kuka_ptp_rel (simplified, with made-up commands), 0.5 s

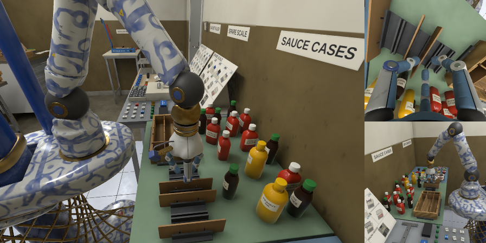R joints 23 19 -25 121 12 42 -127, 327 -266 88, 0 0 -100, 33 95 0, 28, tips 0 -22 146, 19 11 146, -19 11 147. Torso joints 529. Base. Camera 180 -561 465, 36 77 -53, 91 -42 0

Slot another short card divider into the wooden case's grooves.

PTP_REL {A1 0.33, A2 0.29, A3 0.07, A4 0.03, A5 0.23, A6 -0.29, A7 -0.44}
GRIP(25.5)
SET_thumb({thumb_x 0.0, thumb_y 2.1, thumb_z 0.0})
SET_index({index_x -2.1, index_y -1.2, index_z -0.6})
SET_middle({middle_x 2.5, middle_y -0.8, middle_z -0.6})
